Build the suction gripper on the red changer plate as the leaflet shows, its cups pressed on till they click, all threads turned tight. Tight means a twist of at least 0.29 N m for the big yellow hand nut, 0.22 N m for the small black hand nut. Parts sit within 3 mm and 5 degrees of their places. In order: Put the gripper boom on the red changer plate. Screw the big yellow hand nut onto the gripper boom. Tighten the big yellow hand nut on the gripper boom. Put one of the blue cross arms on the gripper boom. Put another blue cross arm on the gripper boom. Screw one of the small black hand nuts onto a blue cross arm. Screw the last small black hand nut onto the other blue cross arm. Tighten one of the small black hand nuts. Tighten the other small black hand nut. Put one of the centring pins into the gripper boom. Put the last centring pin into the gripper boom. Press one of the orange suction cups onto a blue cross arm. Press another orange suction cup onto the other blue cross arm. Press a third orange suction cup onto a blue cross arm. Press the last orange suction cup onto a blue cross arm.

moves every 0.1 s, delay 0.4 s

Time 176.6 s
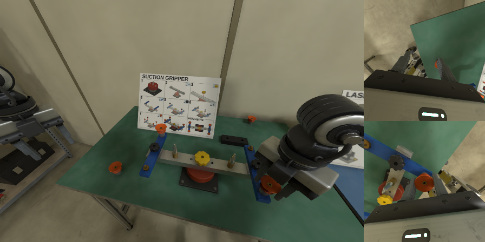C538 R555582284501600501552500415041e622528258 L404573308500600500565500576068e371532246 E505538

R500500500
R500497500
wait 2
R500497500500500500526
hold
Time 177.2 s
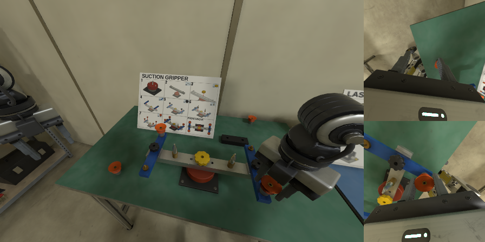C538 R555581283501600501552500415042e622527257 L404573308500600500565500576068e371532245 E505538

R500497500
hold
hold
hold
R499489500 L510503501
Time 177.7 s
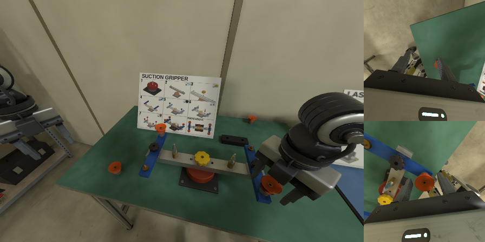C538 R555581284501600501552500415068e622527257 L404573308500600500565500576068e371532245 E505538

R502477500499500500500 L522507503
R514470502 L534514504
R528469503500501500500 L541521505
R541475504 L544526505
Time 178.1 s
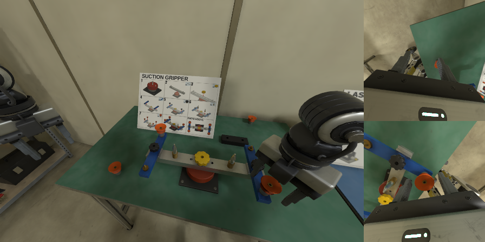C538 R555580284501600500552500415068e622527257 L405573308500600500565500576068e371532245 E505538

R549484504500501500500 L543529505
R552492505 L539534505
R553497506 L534535504e514498531
R553501506499501499500 L523529503e512498523
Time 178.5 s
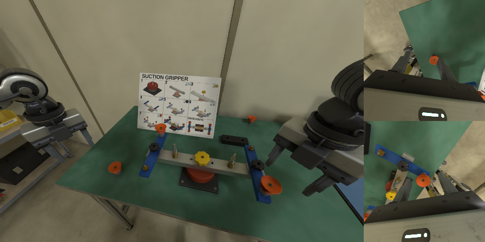C538 R563567284500600501552500414068e624524252 L420580310500600500565501576068e373529253 E505538

R553505505 L512519502
R552511505 L504511501
R548516505 L501505501
R534519503500501499500
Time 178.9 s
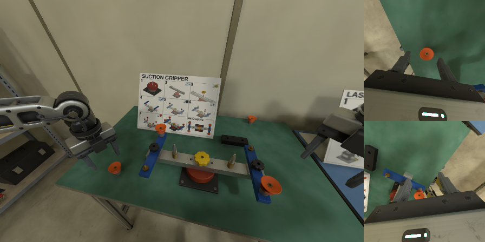C538 R585564287500600500551500414068e629528235 L435594311499600499565501576068e378528267 E505538

R519519502 L500501500
R507512501
hold
R500500501501500500500
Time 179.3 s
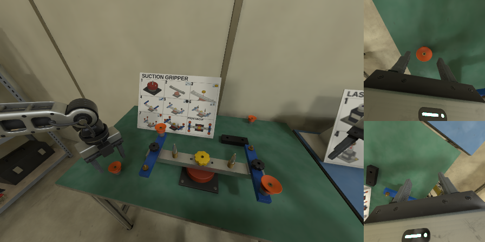C538 R605569289500600499550499413068e630531224 L437598312500600500565500576068e380527271 E505538

hold
hold
R499500500
hold
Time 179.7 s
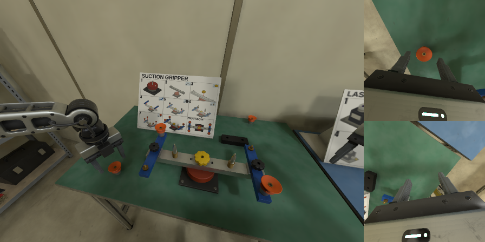C538 R609573289501600499550499413068e630532222 L437598312500600500565500576068e380527271 E505538

L500504500500501500500
L500511500
L499516500
L500518500
L500516500
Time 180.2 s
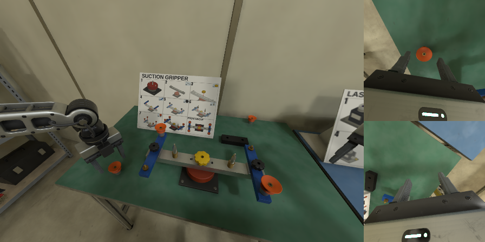C538 R608573289501600500550500413068e630532222 L437598312500600500565500576068e380527271 E505538

L500513500
L500508500
L500504500
hold
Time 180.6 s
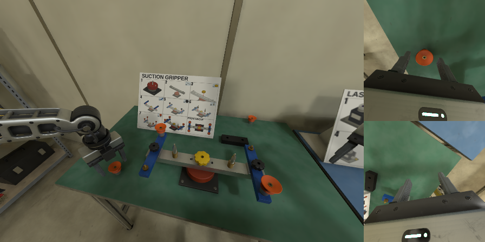C538 R608573289501600500550500413068e630532222 L437604312500600500565500576068e381529272 E505538

hold
hold
L500500500500500500460
hold
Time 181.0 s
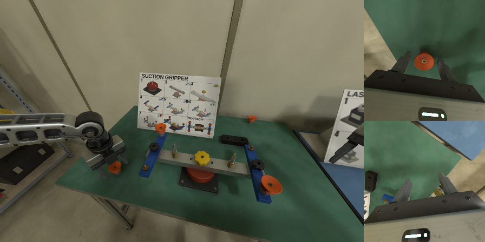C538 R608573289501600500550500413068e630532222 L437608312500600500565500576068e381530272 E505538

hold
hold
hold
hold
hold
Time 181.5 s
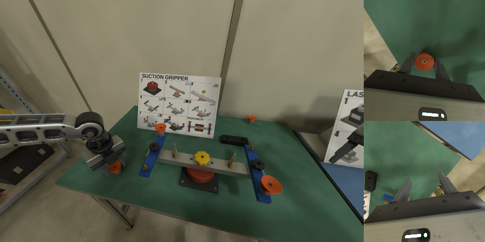C538 R608573289500600500550500413068e630532222 L437608312500600500565500576043e381530272 E505538

L501489499
L504476498501500500496
L511462497
L520454494
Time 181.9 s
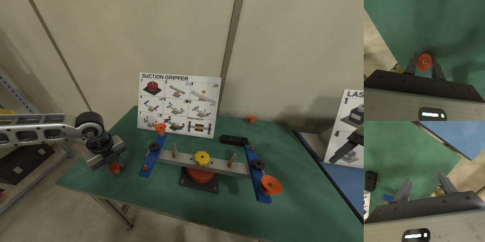C538 R608573289501600500550500413068e630532222 L437608312500600500565500576032e381530272 E505538

L528452491e511479513
L533455489e514476517
L537459488e518476520
L539463488499500499500e523477522
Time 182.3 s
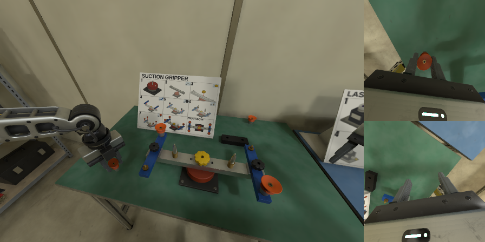C538 R608573289501600500550500413068e630532222 L439599311500600501565499576031e381528271 E505538

L543467487e528476524
L543473486e532477524
L533487489
L519499494
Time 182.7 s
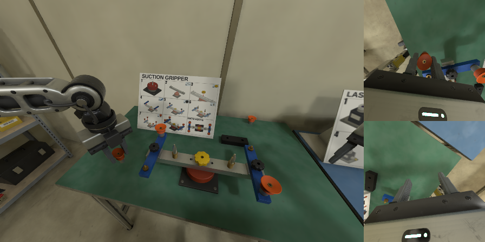C538 R608573289501600500550500413068e630532222 L452580307500600501565499576031e386519278 E505538

L508504498
hold
L500501500
hold
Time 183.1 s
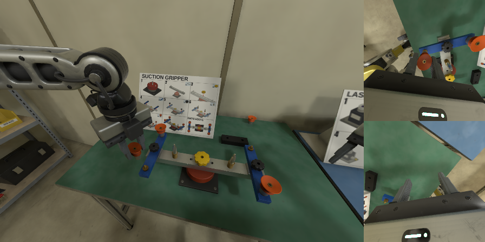C538 R608573289500600500550500413068e630532222 L469569301500600501565500576031e398510287 E505538

hold
L500501500
hold
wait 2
L500509500
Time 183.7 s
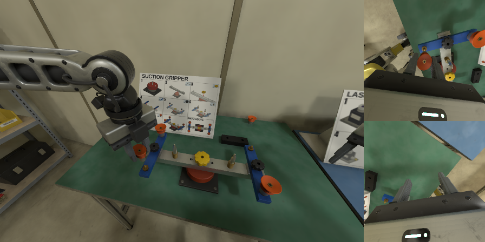C538 R608573289501600500550500413068e630532222 L471570301501600500565499576031e400510289 E505538

L501519500500500501500
L500521500
L500517500
L500513500
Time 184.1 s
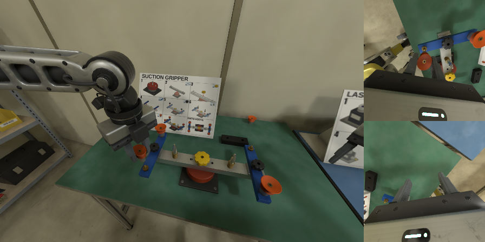C538 R608573289500600500550500413068e630532222 L471570301501600500565499576031e400510289 E505538

L500512500
L500511500
L500515500
L500518500
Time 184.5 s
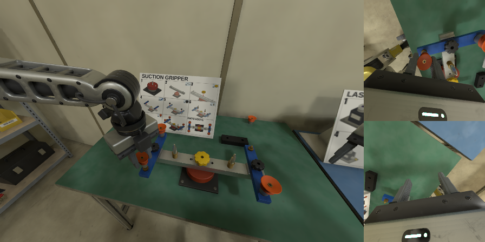C538 R608573289500600500550500413068e630532222 L471578301500600500565500576031e401514291 E505538

L499516500
L499514500
hold
hold
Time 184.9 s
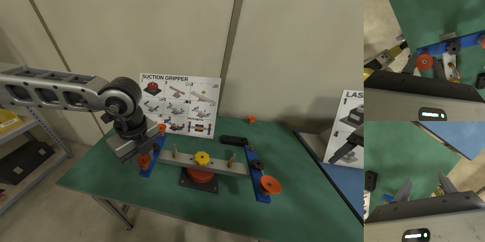C538 R608573289500600500550500413068e630532222 L471581301500600501565500576037e401515292 E505538

hold
L500508500e502499501
L499503500500500500500
L499500500
L500497500
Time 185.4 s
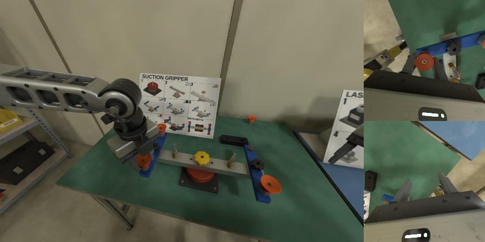C538 R608573289500600500550500413068e630532222 L471581301500600501565499576041e401516292 E505538

L500496500
hold
hold
L500496500500500500526
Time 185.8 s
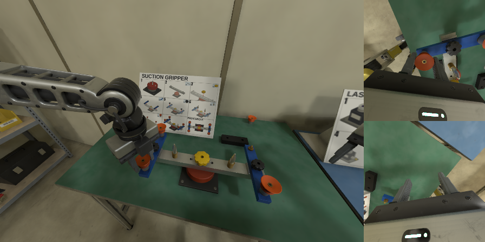C538 R608573289500600500550500413068e630532222 L471581300500600501565499576042e401514291 E505538

hold
hold
hold
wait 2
R508501505 L500490500
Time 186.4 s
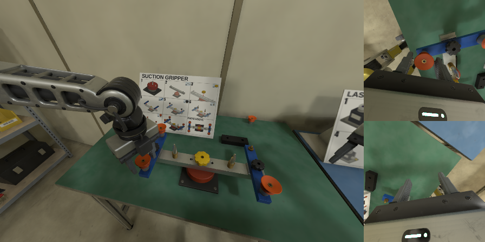C538 R608573289500600500550500413068e630532222 L471580301500600501565499576068e401514291 E505538

R518501510 L497478500499500500500
R529503517 L485470502
R536504521 L470469503
R538506523500499500500 L457476504
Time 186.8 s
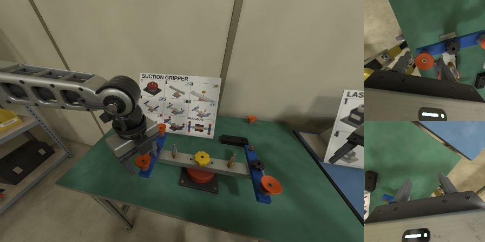C538 R609573289500600500550500413068e630532222 L471580301500600501565499576068e401514291 E505538

R539508523 L450485505
R539511523 L447492506e467514461
R538513523 L446495506
R537518522500499499500 L445498506500499501500
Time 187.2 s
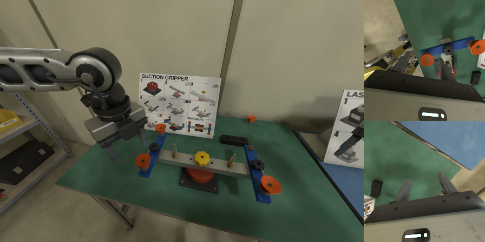C538 R621574297500600500550500413068e630532225 L463567302500600501565499576068e395512285 E505538

R533522519 L445501506
R523522514 L445504506
R513520508 L446507506
R506512503 L447511506
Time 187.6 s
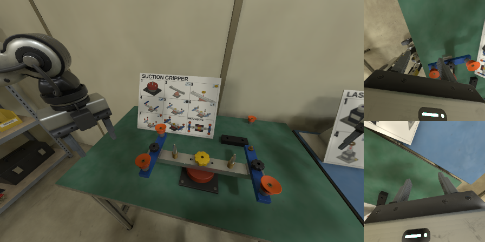C538 R638579306500600500550500414068e629532234 L440564304501600500565499576068e380518268 E505538

Re500495499 L450516506e496510485
R500501500 L464518504e496511482
L479518502e498509489
L491512501
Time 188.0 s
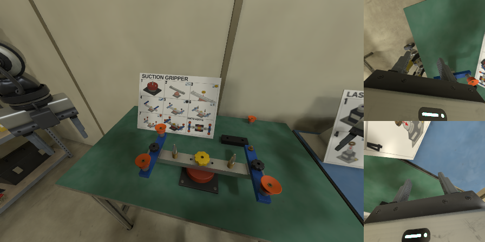C538 R646588311500600499551499414068e628533242 L418566306501600500565499576068e373527253 E505538

hold
hold
hold
hold
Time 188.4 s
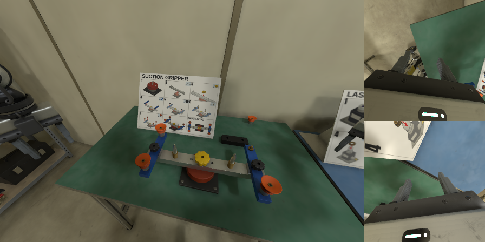C538 R646588311500600500551499414068e628533242 L404572308500600500565500576068e371532245 E505538

hold
L501500501
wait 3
B502500504
B504500515
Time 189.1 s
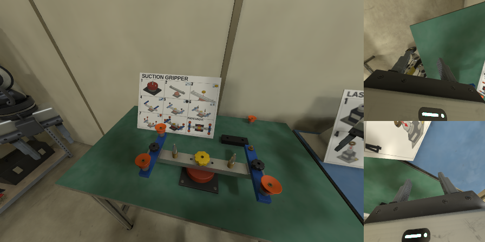C538 R646588311500600500551499414068e628533242 L404573308500600500565500576068e371532245 E505538

B508500531
R499500502500499500500 L499500500 B512500547
B515501559
R499500502 L499501500 B517501567
B518501570
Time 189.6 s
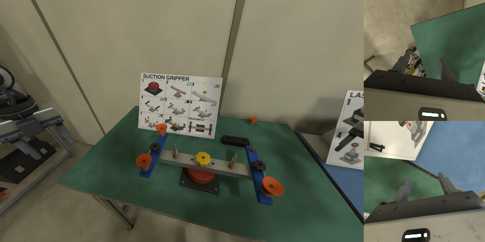C538 R646588311500600500551500414068e628533242 L404573308500600500565500576068e371532246 E505538

B517501569
R500500500 B516501563
B513501554
B510501541
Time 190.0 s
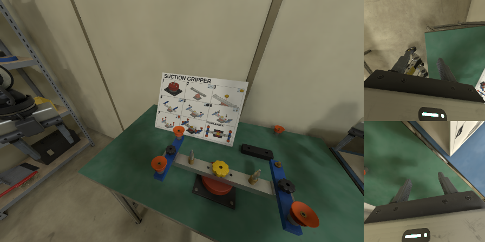C538 R646588312500600500552500414068e628533242 L404573308500600500565500576068e371532245 E505538

R501500499 B506500525
L501499500
R502500498
R501500498
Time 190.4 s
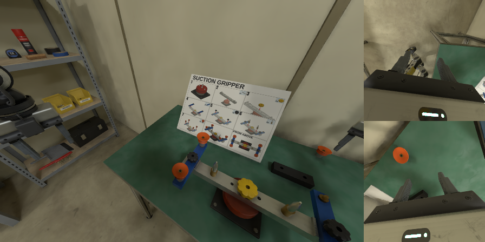C538 R646588312500600499552499414068e628533242 L404573308500600500565500576068e371532245 E505538

hold
hold
hold
R507503505
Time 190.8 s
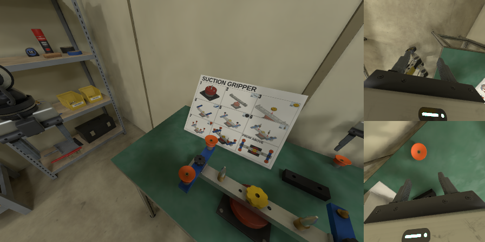C538 R646588312500600500552499414068e628533242 L404573308500600500565500576068e371532245 E505538

R515506511
R523514517500499500500
R526520519
R521519514
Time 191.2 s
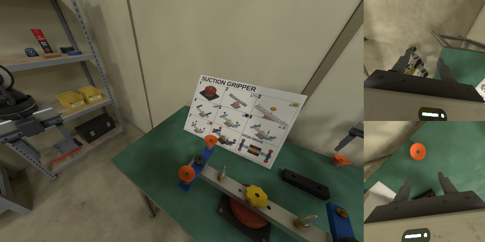C538 R646588311500600500552500414068e628533242 L404573308500600500565500576068e371532245 E505538

R513515509
R506509504
R502505502
hold
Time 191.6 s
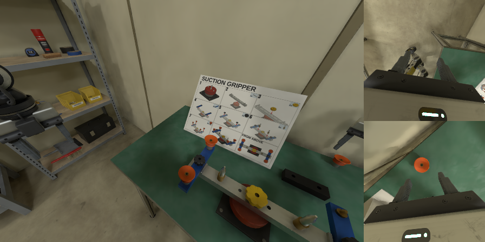C538 R655593318500600500552500415068e624534253 L404573308500600500565500576068e371532245 E505538

hold
hold
R500508500500499500500
R500515501
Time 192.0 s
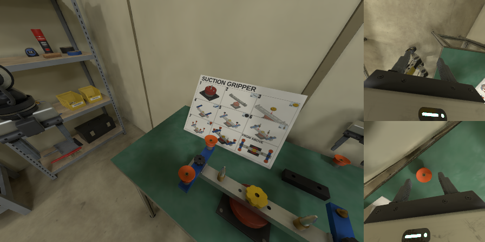C538 R658598320500600500552500415068e621537258 L404573308500600500565500576068e371532245 E505538

R499519501
R500518500
R500515500
R500510500
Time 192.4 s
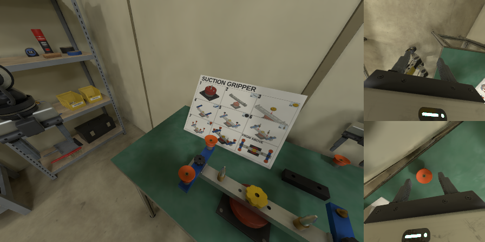C538 R658600320500600500553500415068e621537259 L404573308500600500565500576068e371532245 E505538

R499506500
hold
hold
hold
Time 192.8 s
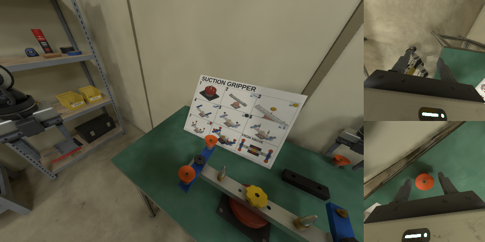C538 R658607320500600500553500415068e620540260 L404573308500600500565500576068e371532245 E505538

R501500500500500500460
hold
hold
hold
hold
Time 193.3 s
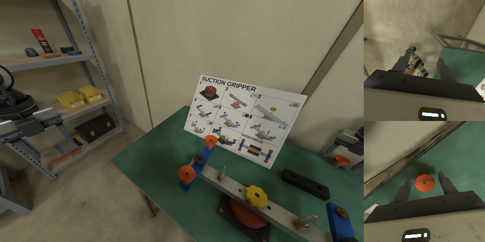C538 R658608320500600500553500415068e620541260 L404573308500600500565500576068e371532245 E505538

hold
hold
hold
hold
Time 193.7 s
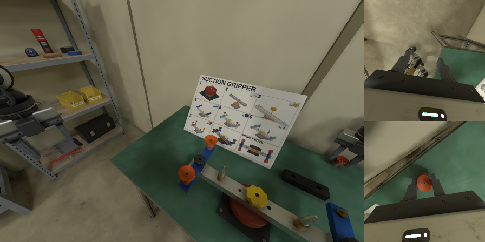C538 R658608320500600500553500415032e620541260 L404573308500600500565500576068e371532245 E505538

hold
R500501499
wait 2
R497490497500500501500
R493479494
R483470487
R473468480
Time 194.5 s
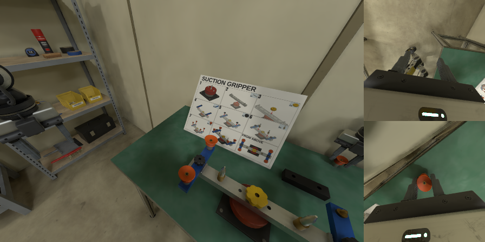C538 R658608320500600500553500415032e620541260 L404573308500600500565500576068e371532245 E505538

R467467474
R463468472
R461471470
R460473469
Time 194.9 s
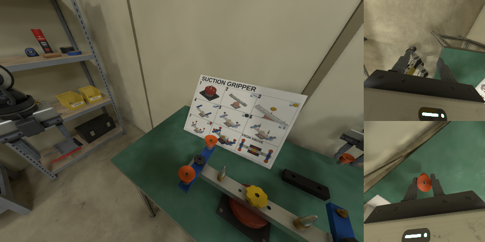C538 R653599316500600500553500415032e624537252 L404573308500600500565500576068e371532245 E505538

R459474469
R458475469
R458476469
R458477468
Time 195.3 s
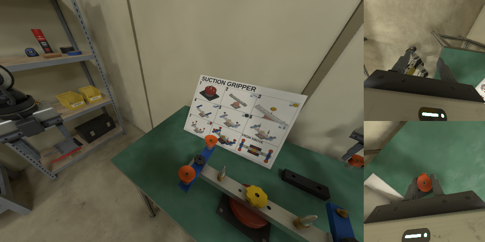C538 R638586304500600501553500415032e629533234 L404573308500600500565500576068e371532245 E505538

R457479468
R457481467
R456485467
R456490467
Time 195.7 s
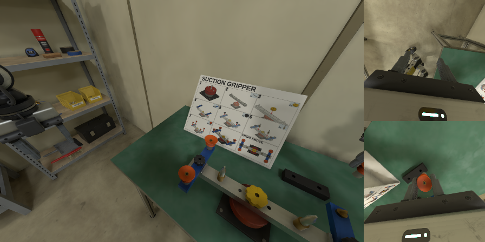C538 R620576291500600501553501415032e630532221 L404573308500600500565500576068e371532245 E505538

R467497475
R481504486e500503495
R491506494e501503498
R497504498e500502499
